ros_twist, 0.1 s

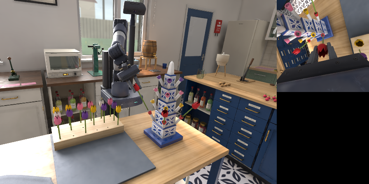R 505 -102 271, 37 38 -85, 0 -91 -41, 29. Base. Camera 1230 -529 553, -81 49 -34, 50 86 5

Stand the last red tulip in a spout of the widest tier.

twist: {linear: {x: 0.010, y: 0.008, z: -0.023}, angular: {x: 0.02, y: -0.04, z: 0.00}}
gripper: {position: 0.027}
cmd_vel: {linear: {x: 0.000, y: 0.000}, angular: {z: 0.00}}
